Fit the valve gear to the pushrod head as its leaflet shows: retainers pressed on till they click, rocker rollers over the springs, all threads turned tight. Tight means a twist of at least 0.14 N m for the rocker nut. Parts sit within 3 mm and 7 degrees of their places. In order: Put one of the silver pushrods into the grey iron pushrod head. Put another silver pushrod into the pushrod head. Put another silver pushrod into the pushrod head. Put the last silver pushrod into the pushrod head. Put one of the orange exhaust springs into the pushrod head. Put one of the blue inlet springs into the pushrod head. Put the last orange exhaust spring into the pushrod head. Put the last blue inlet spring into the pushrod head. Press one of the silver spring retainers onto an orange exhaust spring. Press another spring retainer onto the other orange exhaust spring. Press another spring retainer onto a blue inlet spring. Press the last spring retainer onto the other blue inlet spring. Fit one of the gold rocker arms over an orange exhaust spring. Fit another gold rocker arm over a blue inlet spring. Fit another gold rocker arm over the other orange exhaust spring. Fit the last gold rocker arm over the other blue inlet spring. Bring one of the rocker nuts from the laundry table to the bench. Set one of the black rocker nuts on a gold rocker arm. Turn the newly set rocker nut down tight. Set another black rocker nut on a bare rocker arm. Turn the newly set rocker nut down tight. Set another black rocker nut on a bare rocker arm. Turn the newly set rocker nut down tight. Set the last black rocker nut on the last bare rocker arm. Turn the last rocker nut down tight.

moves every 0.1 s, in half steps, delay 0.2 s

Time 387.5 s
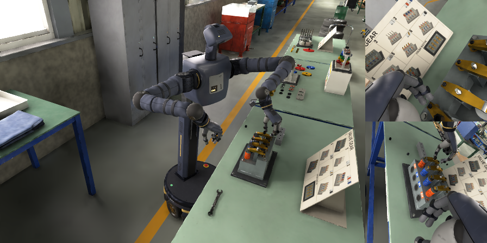C532 R536682505500600500590500543023t515527624i523566626m507566626r490540566l479539559e452645535 L623697549500600501438500578028t510476624i524434625m507433625r490460566l479461560e657625629

L483500488t506498500
L479500493t507500500
L480502502t507504501
L481502508t505506501
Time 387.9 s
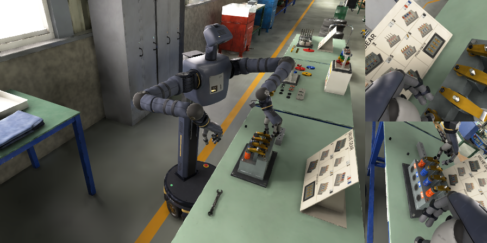C532 R536682505500600500590500543023t515527624i523566626m507566626r490540566l479539559e452645535 L622697546500600500438500579018t512467623i524434625m507433625r490460566l479461560e655625627

L486502514t502508502
L494502517t499506501
L502500516t498505501
L508500515t497503500
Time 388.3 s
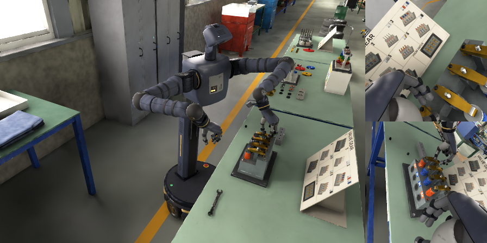C532 R536682504500600500590500543023t515527624i523566626m507566626r490540566l479539559e452645535 L618697548500600500438500579023t519471624i524434625m507433625r490460566l479461560e654625626

L513500512t496501500
L517500506t495499500
L516500498
L515500492t498496499
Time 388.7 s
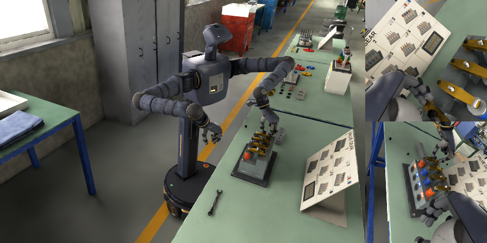C532 R536682505500600500590500543023t515527624i523566626m507566626r490540566l479539559e452645535 L620697551500600500438500578028t517477625i524434625m507433625r490460566l479461560e656625628

L512500487t499494499
L504500484t501494499
L496500483t503493499e491494489
L492500483
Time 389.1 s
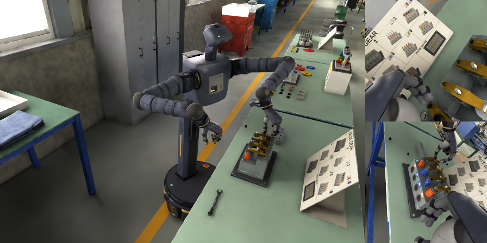C532 R536682505500600500590500543023t515527624i523566626m507566626r490540566l479539559e452645535 L623697549500600501438500578028t511477625i524434625m507433625r490460566l479461560e657626629

L486500486t506494500
L479500493t507497500
L478500501t507501501
L481502508t505505501
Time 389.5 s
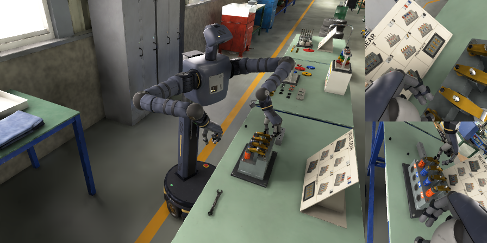C532 R536682505500600500590500543023t515527624i523566626m507566626r490540566l479539559e452645535 L622697546501600500438500579018t512467623i524434625m507433625r490460566l479461560e655625627

L488502515t502506501
L494500517t500506501
L502500516t498506501
L504500515t496504501
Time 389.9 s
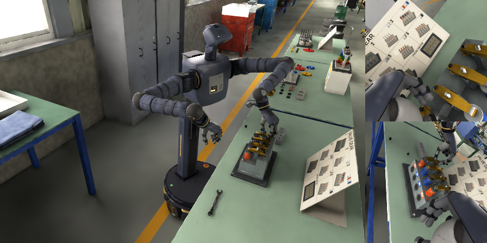C532 R536682504500600500590500543023t515527624i523566626m507566626r490540566l479539559e452645535 L618697548500600500438500579022t520471624i524434625m507433625r490460566l479461560e655625626

L500500518t495503501
L493500521t494501500
L492500513t498499499
L496498503t499498499
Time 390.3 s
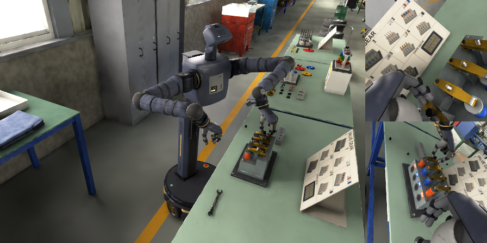C532 R536682504500600500590500543023t515527624i523566626m507566626r490540566l479539559e452645535 L618697552500600500438500578026t516475625i524434625m507433625r490460566l479461560e656625628

hold
Lt500499500
L502500498
L507500491
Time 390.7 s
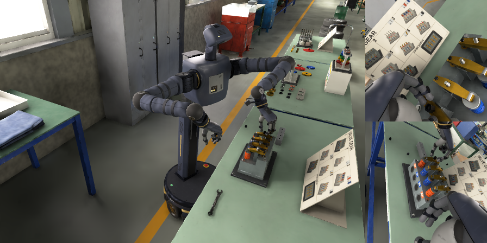C532 R536682504500600500590500543023t515527624i523566626m507566626r490540566l479539559e452645535 L617697553500600500438500579025t515473624i524434625m507433625r490460566l479461560e656625628

L514502486
L515500490
L516500498
L518500498t500496499
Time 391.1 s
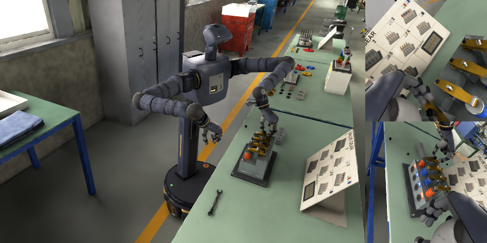C532 R536682505500600500590500543023t515527624i523566626m507566626r490540566l479539559e452645535 L619697551500600501438500579026t515475625i524434625m507433625r490460566l479461560e656625628

L519500494t499494499e503496506
L516500488e500498500
L508500483t500491499e497502494
L500500482t503490499e493500489
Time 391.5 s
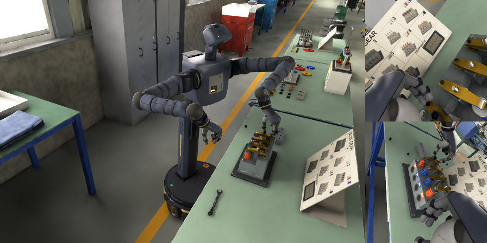C532 R536682505500600500590500543023t515527624i523566626m507566626r490540566l479539559e452645535 L622697550500600501438500579030t513478625i524434625m507433625r490460566l479461560e657625629

L492500483t505491499
L486500486t506494499
L479500493t506498500
L480500502t504503501
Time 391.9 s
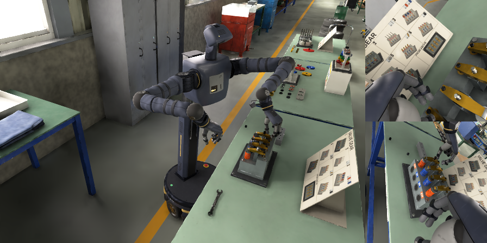C532 R536682505500600500590500543023t515527624i523566626m507566626r490540566l479539559e452645535 L622697547501600500438500579018t512467623i524434625m507433625r490460566l479461560e656625627

L485500508t502504501
L490502513t501506501
L496500516t499506501
L502500516t498506501
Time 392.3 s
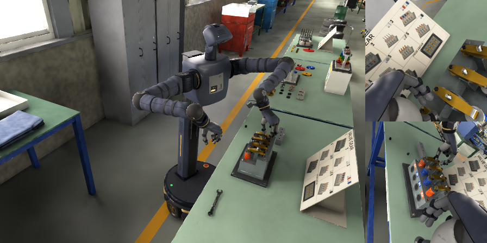C532 R536682504500600500590500543023t515527624i523566626m507566626r490540566l479539559e452645535 L619697547500600501438500579019t518467624i524434625m507433625r490460566l479461560e654625625

L508500515t496505501
L515500512t494505501
L519500508t493503500
L520500502t493500499
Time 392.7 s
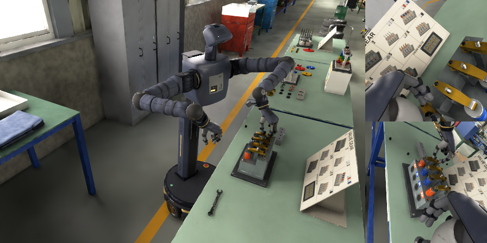C532 R536682504500600500590500543023t515527624i523566626m507566626r490540566l479539559e452645535 L619697550500600500438500579025t520474625i524434625m507433625r490460566l479461560e655625627

L519500494t494497499
L514500486t498495499
L506500483t500496499
L496500483t502495500e491496489
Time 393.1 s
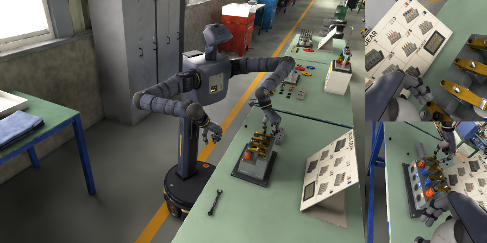C532 R536682505500600500590500543023t515527624i523566626m507566626r490540566l479539559e452645535 L623697550500600501438500579028t511477624i524434625m507433625r490460566l479461560e657626629

L490500487t504496500
L485500490t506498500
L481500494t508499501
L478502499t509502501
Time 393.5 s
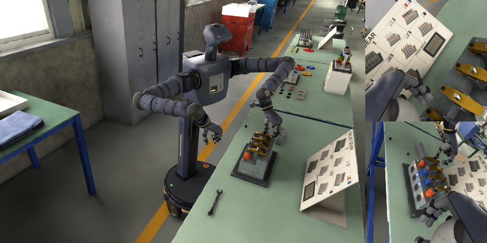C532 R536682505500600500590500543023t515527624i523566626m507566626r490540566l479539559e452645535 L623697547501600501438500579022t508470623i524434625m507433625r490460566l479461560e656625627

L479502508t508506502
L484502514t505508502
L492502519t502509502
L502500518t499507501
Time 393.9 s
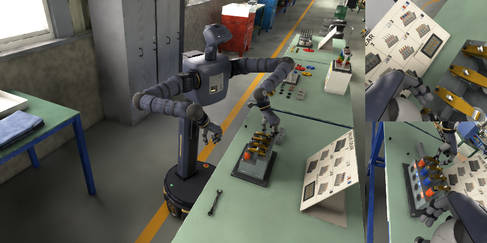C532 R536682504500600500590500543023t515527624i523566626m507566626r490540566l479539559e452645535 L619697547500600500438500579018t519467623i524434625m507433625r490460566l479461560e654625626

L506500517t498505501
L498500518t496503500
L490498517t496500500
L491498511t497497499
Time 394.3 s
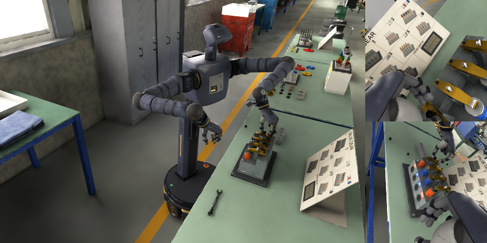C532 R536682505500600500590500543023t515527624i523566626m507566626r490540566l479539559e452645535 L619697551500600500438500579028t519476625i524434625m507433625r490460566l479461560e655625627

hold
L500500502t499497499
Lt500498500
L502500498
L507500491
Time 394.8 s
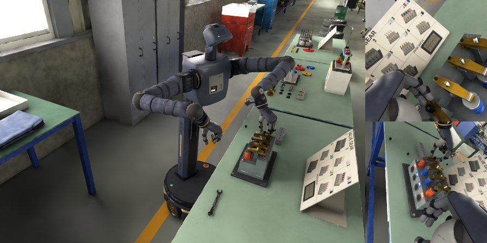C532 R536682505500600500590500543023t515527624i523566626m507566626r490540566l479539559e452645535 L617697553500600500438500579025t515474624i524434625m507433625r490460566l479461560e656625628

L512500485e498498498
L515500490e502494504
L516500498
L518500498
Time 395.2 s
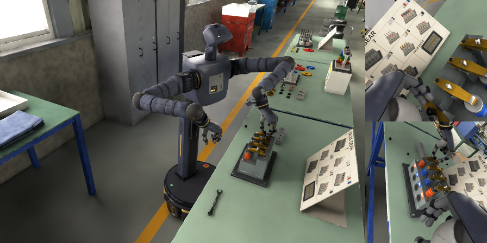C532 R536682505500600500590500543023t515527624i523566626m507566626r490540566l479539559e452645535 L619697551500600501438500579025t515474625i524434625m507433625r490460566l479461560e656625628

L519500492t499495499
L516502488t499493498
L510500483t500491498
L500500480t502490498
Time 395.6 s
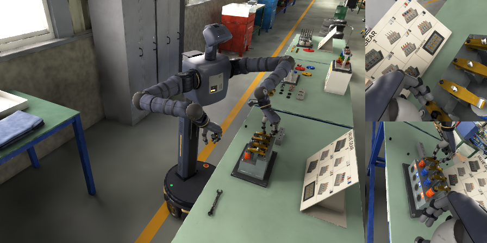C532 R536682505500600500590500543023t515527624i523566626m507566626r490540566l479539559e452645535 L622697550500600501438500579030t515479625i524434625m507433625r490460566l479461560e656625629

L490498483t504492499
L483498488t505495500
L481500494t505500501
L484502502t503503501
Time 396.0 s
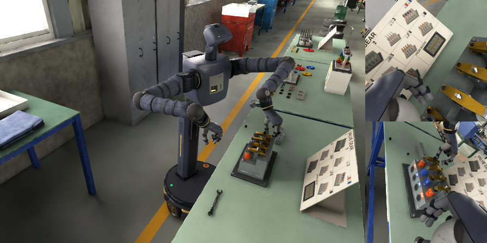C532 R536682505500600500590500543023t515527624i523566626m507566626r490540566l479539559e452645535 L623697547500600500438500579019t512468623i524434625m507433625r490460566l479461560e656625627

L487502508t502504501
L490500513t500505501
L494500517t499507501
L502500518t497508501
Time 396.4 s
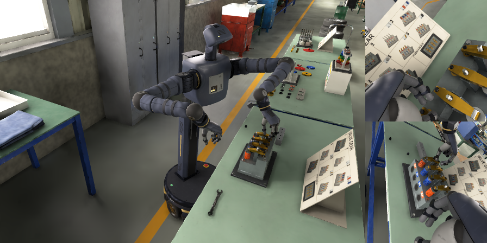C532 R536682504500600500590500543023t515527624i523566626m507566626r490540566l479539559e452645535 L619697546500600500438500579018t518466623i524434625m507433625r490460566l479461560e654626625

L506500517t496506501
L500500518t495504501
L494498519t495501500
L492498513t498498500e500492504
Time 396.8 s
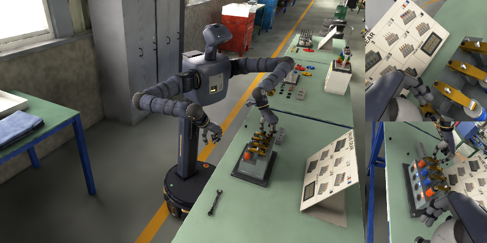C532 R536682504500600500590500543023t515527624i523566626m507566626r490540566l479539559e452645535 L618697550500600500438500579026t519474624i524434625m507433625r490460566l479461560e655625627

Lt500497499e500494502
hold
Lt501499500
Lt501497500i500503500m500503500
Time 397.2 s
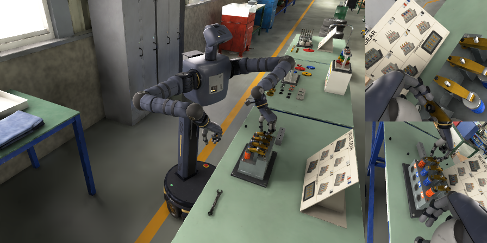C532 R536682505500600500590500543023t515527624i523566626m507566626r490540566l479539559e452645535 L617697553500600500438500579025t514474625i524434625m507433625r490460566l479461560e656624628

Lt501494499i499503499m499502499
L500500502t500498500i500502500m500502500
Lt501493498i499504499m500503499r500500499l500499499
Lt500501501i500500501m500501501r500500501l500499500
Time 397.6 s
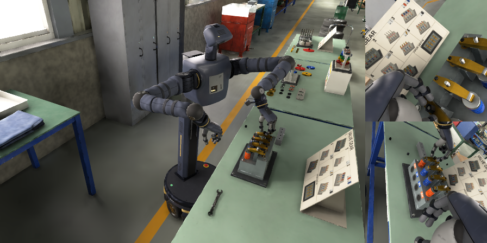C532 R536682505500600500590500543023t515527624i523566626m507566626r490540566l479539559e452645535 L617697553500600500438500579020t515471624i524436625m507435625r490460566l479461560e656624628

L502500500t500494499i499502500m500502500r500500499l500500499
Lt499503501i500498500m500499501r500500501l501500501
Lt499499500i500504500m500503500
Lt500498501i501504500m500504500
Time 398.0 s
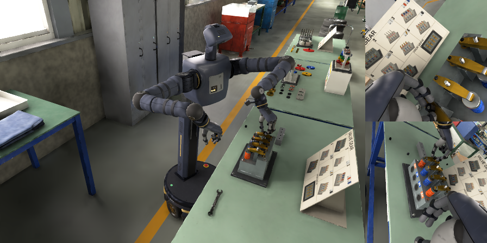C532 R536682504500600500590500543023t515527624i523566626m507566626r490540566l479539559e452645535 L617697553500600500438500579015t516468624i523437625m506437625r490460566l478461559e656624628

Lm500505500
Lt500496500i500505500m500504500
Lt500499500i500505500m500504500
Li500501500m499500500
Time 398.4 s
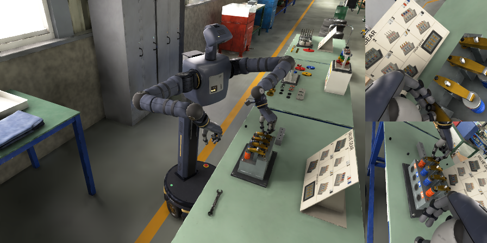C532 R536682504500600500590500543023t515527624i523566626m507566626r490540566l479539559e452645535 L617697553500600500438500579010t515465625i524441625m506441625r490460566l479461560e656625628

Lt501493498i499502499m500502499r500500499l500500499
Lt501486495i498505497m500504497r500500497l500500497
L500500500500506500500t502482494i498508497m500507497
L502498500500538500500t501484494r500500497
L502498500500570502500r500500497l501500498e532504554
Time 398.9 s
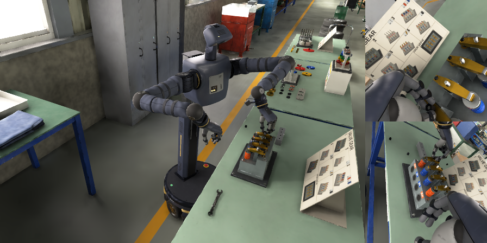C532 R536682504500600500590500543023t515527624i523566626m507566626r490540566l479539559e452645535 L617697553500600501438500579006t515464624i524442626m506443625r490460565l479461559e656625628

L502498500500584502500r500500497l501499498
L502498500498586500500r500500497l501499498e524504549
L502500498498580500500t501486495r500500497l500500498e514494534
L500498498500570502500
